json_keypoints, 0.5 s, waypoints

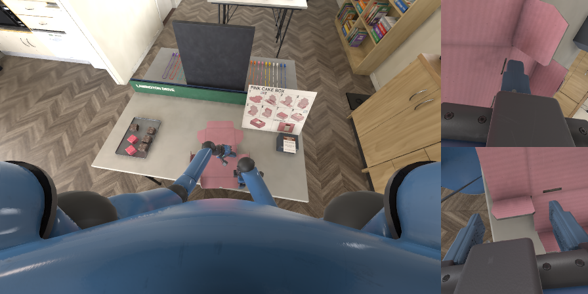R 317 -114 76, 0 0 -100, 100 1 0, 90. L 481 -88 46, 13 -68 -72, 13 -71 69, 0. Base. Head 0 63. Camera 94 0 919, 45 0 -89, 0 -100 0
{"right": {"points": [317.7, -113.7, 195.7, 262.2, -114.7, 75.9, 372.5, -113.6, 75.5]}, "left": {"points": [465.0, -5.8, 132.2, 481.9, -94.7, 52.8, 479.2, -80.5, 38.9]}, "base": [0.0, 0.0, 0.000], "head": [0.000, 1.100]}

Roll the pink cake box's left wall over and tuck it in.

{"right": {"points": [321.6, -114.5, 175.8, 266.1, -115.9, 56.0, 376.4, -114.1, 55.7]}, "left": {"points": [467.1, -14.3, 110.4, 484.1, -103.1, 30.9, 481.5, -89.0, 17.0]}}
